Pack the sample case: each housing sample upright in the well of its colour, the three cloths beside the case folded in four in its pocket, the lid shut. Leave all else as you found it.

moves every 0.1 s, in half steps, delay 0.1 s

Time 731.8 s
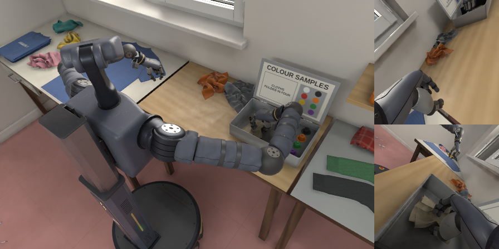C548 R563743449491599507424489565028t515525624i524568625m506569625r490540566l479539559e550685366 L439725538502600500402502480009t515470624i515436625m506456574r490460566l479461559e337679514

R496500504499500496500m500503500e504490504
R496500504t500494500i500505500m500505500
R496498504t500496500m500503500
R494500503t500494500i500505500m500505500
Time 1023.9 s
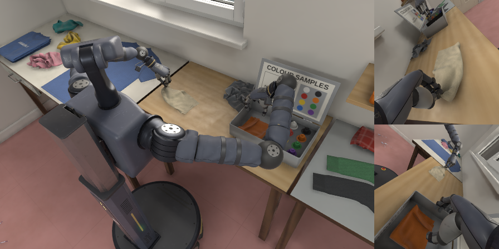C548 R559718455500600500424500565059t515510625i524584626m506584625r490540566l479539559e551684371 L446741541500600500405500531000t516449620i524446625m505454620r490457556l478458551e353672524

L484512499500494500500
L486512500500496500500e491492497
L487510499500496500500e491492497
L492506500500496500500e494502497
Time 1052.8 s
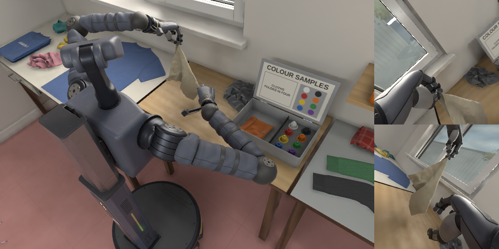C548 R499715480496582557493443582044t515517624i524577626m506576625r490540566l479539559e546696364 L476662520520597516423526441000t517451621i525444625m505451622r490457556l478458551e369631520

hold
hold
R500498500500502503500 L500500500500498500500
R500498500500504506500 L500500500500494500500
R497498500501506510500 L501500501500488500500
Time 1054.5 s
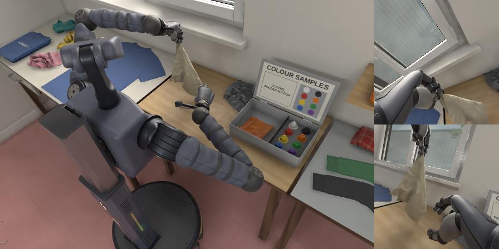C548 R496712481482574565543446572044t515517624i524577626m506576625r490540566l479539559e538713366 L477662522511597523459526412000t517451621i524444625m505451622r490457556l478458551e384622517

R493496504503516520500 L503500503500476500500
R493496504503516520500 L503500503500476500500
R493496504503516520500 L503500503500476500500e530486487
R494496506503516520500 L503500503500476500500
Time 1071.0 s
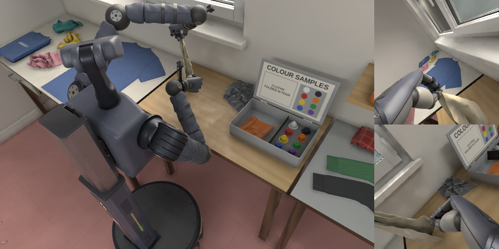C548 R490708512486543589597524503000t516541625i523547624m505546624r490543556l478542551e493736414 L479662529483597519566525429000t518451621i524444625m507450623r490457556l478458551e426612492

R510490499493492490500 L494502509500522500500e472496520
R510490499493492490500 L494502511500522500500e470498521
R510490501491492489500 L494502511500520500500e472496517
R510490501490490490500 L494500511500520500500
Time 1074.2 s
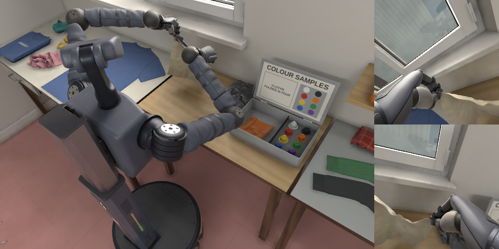C548 R506689520492588547581479554000t515542625i523547624m505546624r490543556l478542551e529697427 L472671552511597523457526413000t518451621i524444625m507451622r490457556l478458551e375621516

R510484513490488487500 L499514516500518500500
R510488513489488486500 L499514516501516499500
R509488514490488485500 L500514514501516499500
R506488514490488487500 L500516514500518500500
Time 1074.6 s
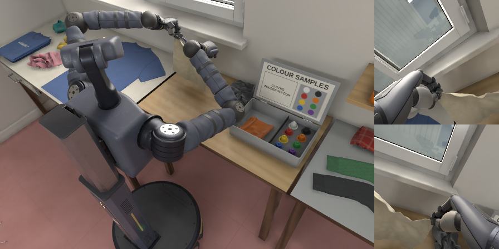C548 R509687523497592539574476563000t515542625i523547624m505546624r490543556l478542551e529691430 L472674556514596522447526420000t518451621i524444625m507451622r490457556l478458551e371625518

R507488513490488487500 L502514516500518500500
R507488513489488486500 L503514514499516499500
R509490511489488486500 L502514513499514499500
R509490511489488486500 L502512513500514500500
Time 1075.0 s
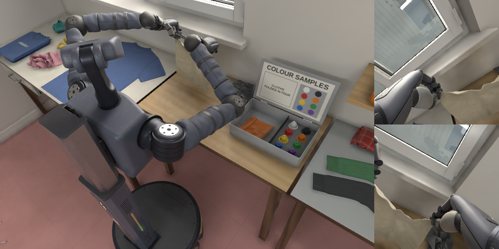C548 R510684526503595531565474571000t515542625i523547624m505546624r490543556l478542551e529686432 L472678559517597520437526427000t517451621i524444625m507452622r490457556l478458551e369629520

R509492511490488487500 L503512511500512500500t501482491
R506490511491490486500 L504514510500512500500
R504494510491490486500 L504512510500510500500
R504494507491490489500e501476504 L503510508500510500500
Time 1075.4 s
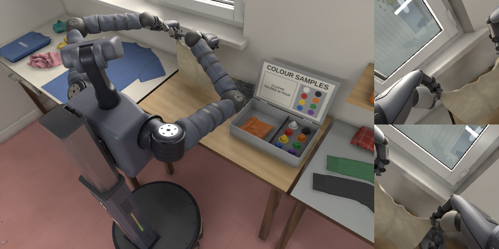C548 R512683528510596525557474578000t515542625i523547624m505546624r490543556l478542551e529681434 L473681561519597518431526433000t517451621i524444625m507452622r490457556l478458551e368632521

R504496504493494493500 L503506506
R503496503496496496500 L503504503500504500500
hold
hold
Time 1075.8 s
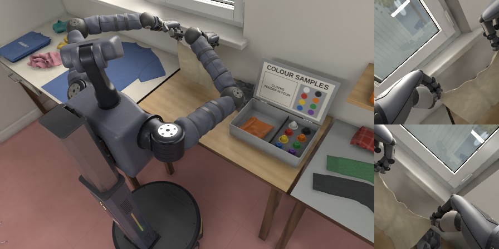C548 R513682529514597521552475582000t515542625i523547624m505546624r490543556l478542551e529678435 L474682562519597517428526436000t517451621i524444625m507452622r490457556l478458551e368633521

hold
L499500499
hold
hold
hold
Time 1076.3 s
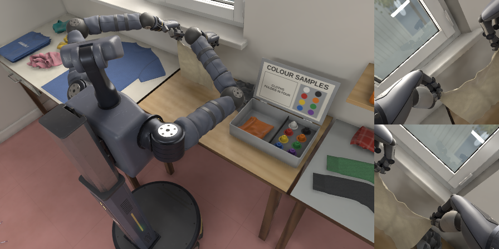C548 R513682529514597521552475582000t515542625i523547624m505546624r490543556l478542551e529678435 L473682562519597517428526436000t517451621i524444625m507452622r490457556l478458551e368634521

hold
hold
hold
R497498497 L497500497
R496498493 L496500493
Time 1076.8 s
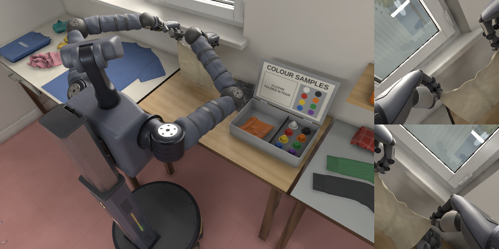C548 R513682529514597521552475582000t515542625i523547624m505546624r490543556l478542551e529678435 L473682562519597517428526436000t517451621i524444625m507452622r490457556l478458551e368634521

R491498489 L491498489
R486500483 L486496483499500501500e487492493
R481498479499500501500 L481498479e483492492
R480498478 L479498476499500501500
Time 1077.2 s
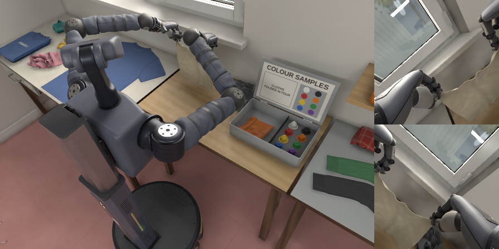C548 R511682526514597521552475582000t515542625i523547624m505546624r490543556l478542551e529678434 L471682560519597517428525436000t517451621i524444625m507452622r490457556l478458551e366633521

R479498476497500500500 L479498476
R479498476497500500500e508486494 L480498475497500503500
R480498475497500503500e514478489 L480500475
R481498473497500503500e510482493 L480498475
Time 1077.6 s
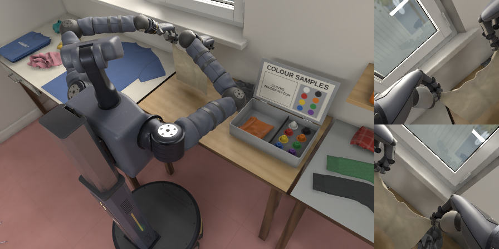C548 R506681521513597520552476582000t515542625i523547624m505546624r490543556l478542551e530678434 L467682555518597516428523435000t517451621i524444625m507452622r490457556l478458551e361633519

R480500475 L480500475499502501500
R479500476497500500500 L479500476497502503500
R479498476496500501500 L480498478497500503500
R479498476 L480500475
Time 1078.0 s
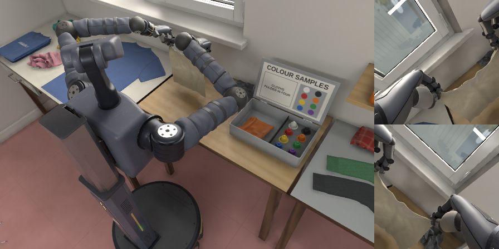C548 R501681515512598518553478582000t515542625i523547624m505546624r490543556l478542551e532676432 L462681549516598514427522435000t517451621i524444625m507452622r490457556l478458551e355633518

R479500476 L480500475497500503500
R479500476497500503500 L480498475
R479500476 L480500475497500503500e483496492
R479500476496500501500e507482496 L479500476
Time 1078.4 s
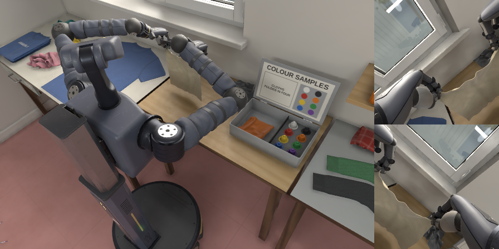C548 R498681511511598517553480582000t515542625i523547624m505546624r490543556l478542551e531677432 L458681544515598513427520435000t517451621i524444625m507452622r490457556l478458551e352634517

R480500475e508472494 L479500476497500503500
R480498475e510468493 L480502475e480514497
R479500476497500503500e510468493 L480502475497500503500e480524500
R479502476e510466493 L479502476e482522499
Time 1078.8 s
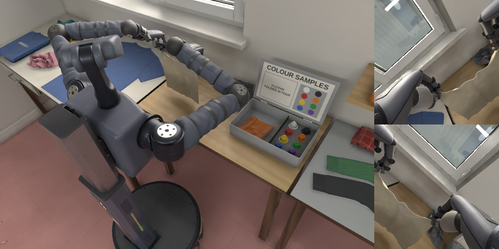C548 R493682505510598515553481583000t515542625i523547624m505546624r490543556l478542551e533672431 L453682539514598512427518434000t517451621i524444625m507452622r490457556l478458551e348635515

R479500476496500501500e510464493 L479500476499500504500
R480500475496500501500e507466493 L480500475
R480500475e508466491 L480502475497502503500
R481502476497500503500e507464490 L481502476
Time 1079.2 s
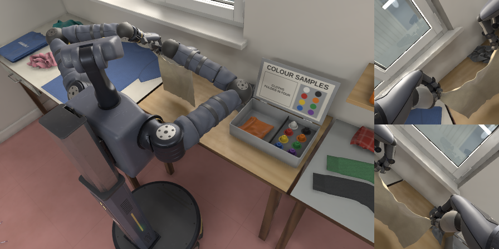C548 R489682500509599513553484583000t515542625i523547624m505546624r490543556l478542551e535665430 L449682534512599511426516434000t517451621i524444625m507452622r490457556l478458551e344638515

R479504476e506466491 L480504478497500503500
R479504476496498501500e500466494 L479504476497500503500
R477502475494498503500e501462493 L479502473497500503500
R477506472494500503500e500466494 L476508471496500504500
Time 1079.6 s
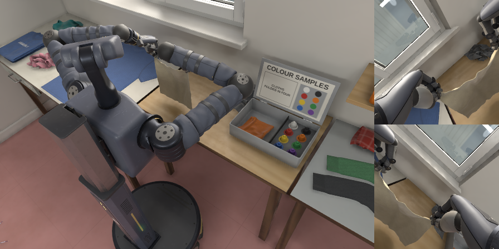C548 R483683494507599511553487584000t515542625i523547624m505546624r490543556l478542551e535655428 L444683528510599508426513434000t517451621i524444625m507452622r490457556l478458551e339640513

R480508475494500503500e497464494 L480510475496500504500
R483512480494500503500e497468494 L483512480496500504500
R490508490e499480496 L490508487
R496502496
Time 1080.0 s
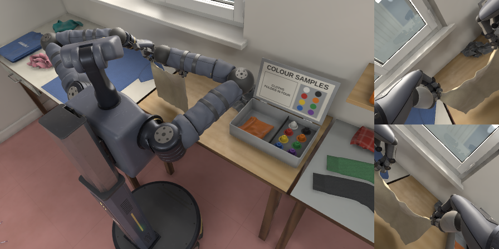C548 R480685490506600508553490584000t515542625i524547624m505546624r490543556l478542551e535650427 L440685523508600506426510434000t517451621i524444625m507452622r490457556l478458551e337642512

hold
hold
hold
hold
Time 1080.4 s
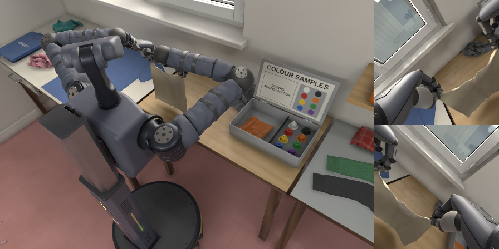C548 R480685490505600508553491584000t515542625i524547624m505546624r490543556l478542551e535649427 L440685523507600506425509434000t517451621i524443625m507452622r490457556l478458551e337642512

hold
hold
R503510503499500501500 L503510503497500503500
R506520506496500504500 L506522506496500504500
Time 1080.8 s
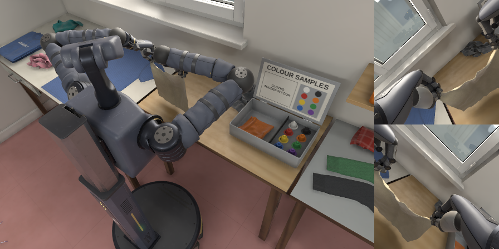C548 R480685490505600507553491584000t515542625i524547624m505546624r490543556l478542551e535649427 L440685523507600506425509434000t517451621i524443625m507452622r490457556l478458551e337642512

R510526510494500503500 L510528510497500506500
R514526514494500503500 L514526514497500506500
R514524517496500504500 L514522517
R517520520496500504500 L517518520497500503500
